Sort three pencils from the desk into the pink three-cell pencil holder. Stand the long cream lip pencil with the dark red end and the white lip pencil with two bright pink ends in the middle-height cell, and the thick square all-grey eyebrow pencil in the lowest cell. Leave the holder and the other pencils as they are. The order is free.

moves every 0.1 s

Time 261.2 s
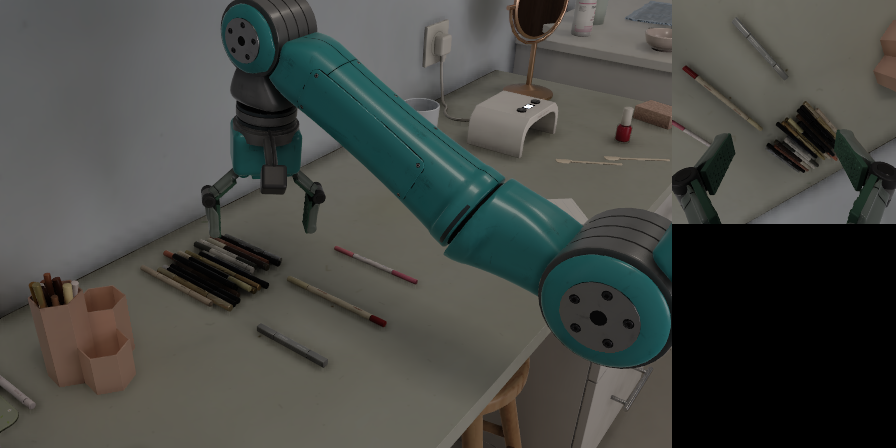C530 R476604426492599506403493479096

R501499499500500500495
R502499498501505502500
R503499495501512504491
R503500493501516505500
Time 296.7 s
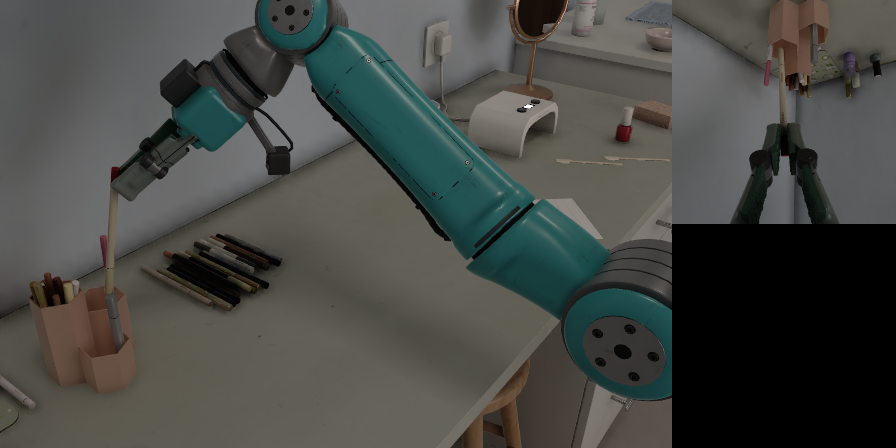C530 R445581409426566487522505403007

R491530503497505490500
R495527502499504493500
R498523501499502496500
R500517500
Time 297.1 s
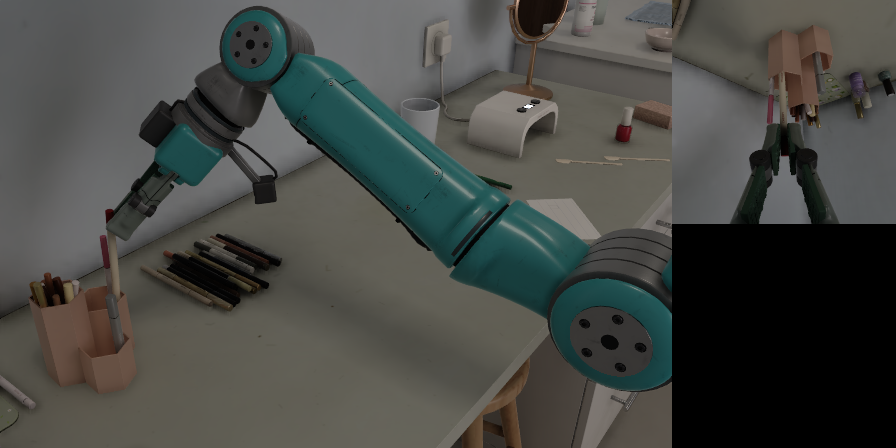C530 R442594411433573488517499401007

R502510500
R502504499
hold
hold
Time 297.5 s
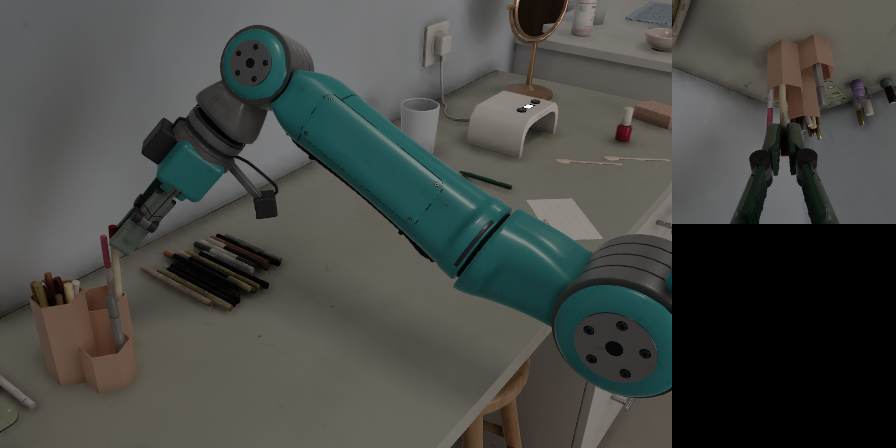C530 R442597411433574488517499401007

hold
hold
R501499500500500500515
hold
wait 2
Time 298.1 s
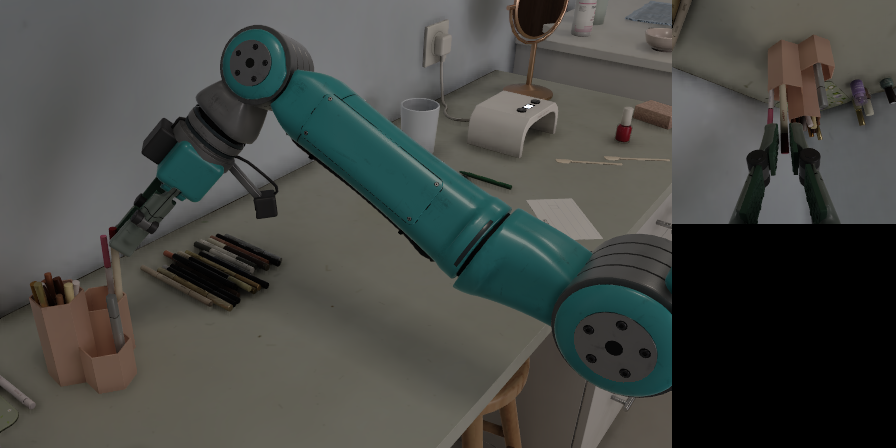C530 R442597411433574488517499401018

hold
hold
R502497500
R510489501
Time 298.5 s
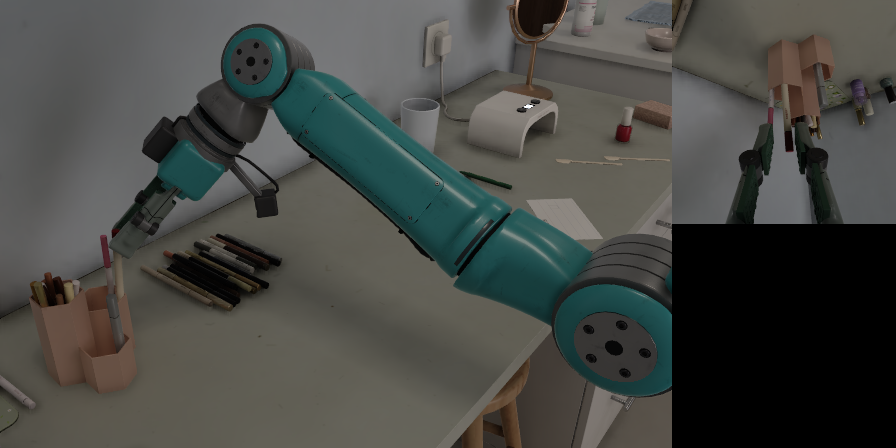C530 R443596411433574488517499401022

R520481502500500501500
R529477502500500504500
R535478502499500508535
R536483501498500510500
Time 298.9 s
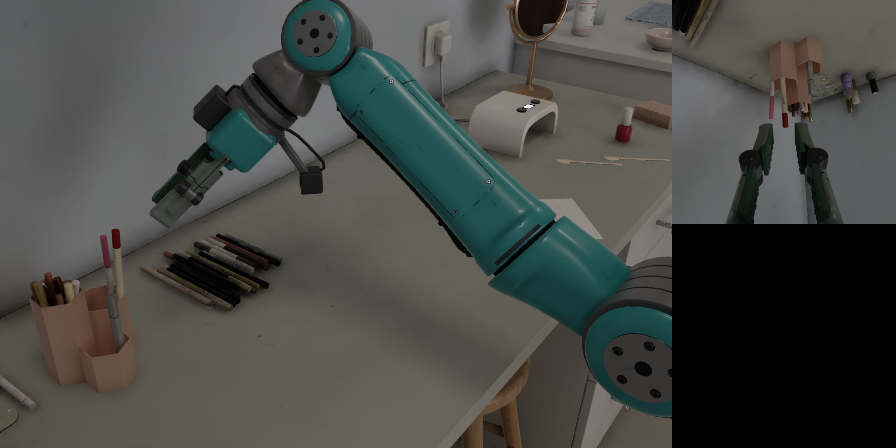C530 R456587412427568488516500401022

R535489500498500509500
R531493498498499508500
R526496498498499507500
R516498499
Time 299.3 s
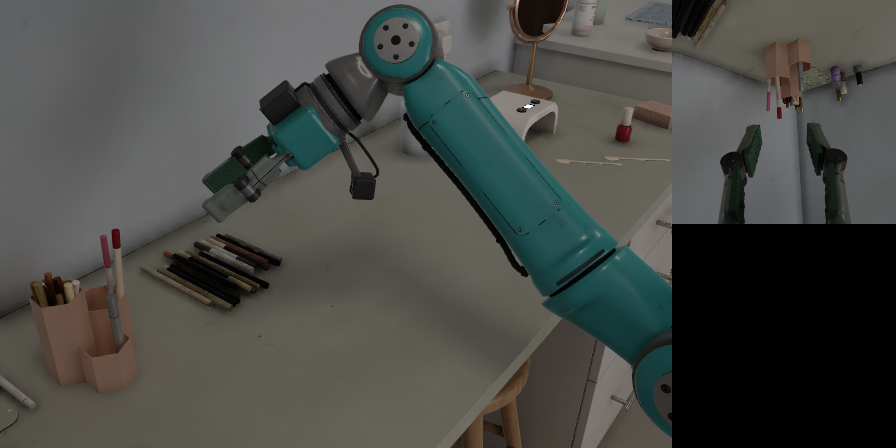C530 R469585412420559486517499401056

hold
hold
R500499499
hold
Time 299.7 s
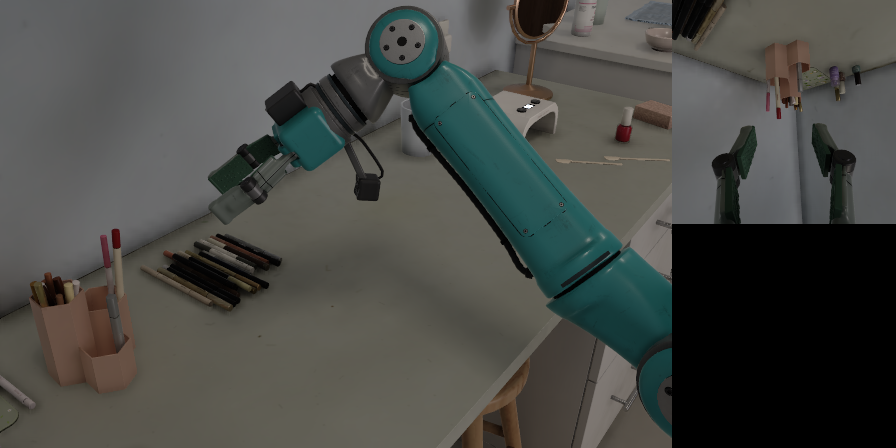C530 R469585411420559486517499401057

hold
R501499500
hold
hold
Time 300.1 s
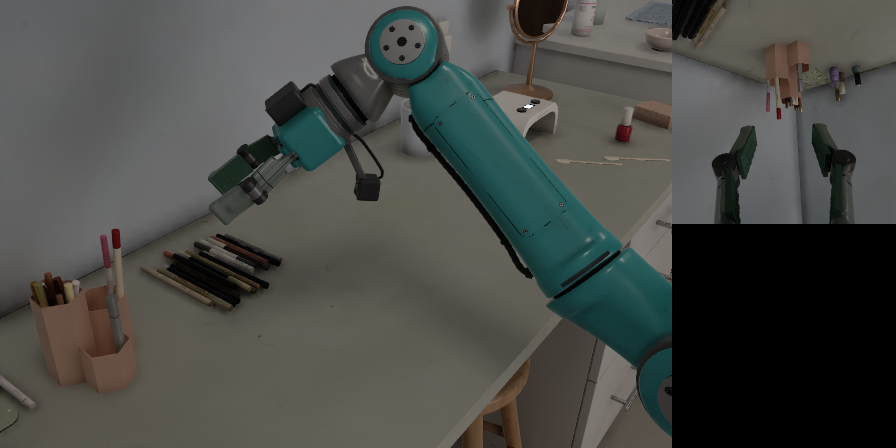C530 R469585412420559486517499401057

done
